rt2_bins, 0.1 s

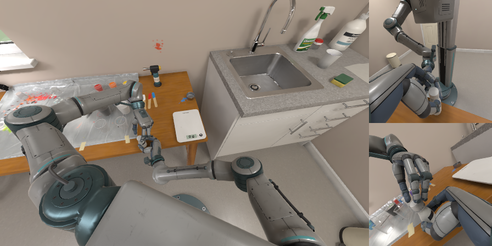R 329 349 810, 7 95 -29, 100 -7 0, 28, tips 15 22 122, 24 64 123, 7 66 122, -8 29 64, -17 31 57. L 330 352 873, -48 16 -86, 31 95 0, 43, tips 15 -19 122, 23 -77 122, 6 -77 123, -8 -32 78, -18 -32 70. Camera 116 26 1455, 52 21 -83, 37 -93 0

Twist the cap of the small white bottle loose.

0 128 128 127 128 128 128 220 128 128 128 128 128 128 128 128 128 128 128 128 128 128 128 127 127 126 128 128 128 157 128 126 128 128 129 128 128 130 128 128 128 128 129 128 127
